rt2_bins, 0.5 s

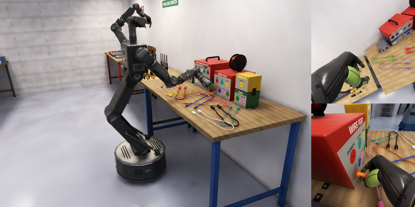R 649 -277 862, 61 -5 -79, -8 -100 0, 2, tips 12 36 124, 15 61 126, 6 45 62, -10 43 56, -22 42 51. L 280 407 1404, 0 0 -100, -100 0 0, 19, tips 15 -23 124, 15 -70 126, 6 -44 74, -10 -40 66, -21 -39 60. Base. Camera -450 -1950 1457, 29 89 -34, 94 -33 -5

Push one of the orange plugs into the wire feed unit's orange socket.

0 132 129 129 128 128 128 255 128 128 127 128 129 129 128 128 128 128 128 128 128 128 128 127 128 128 128 128 128 204 128 128 128 128 128 128 128 128 128 128 128 128 128 128 128 128 128 128
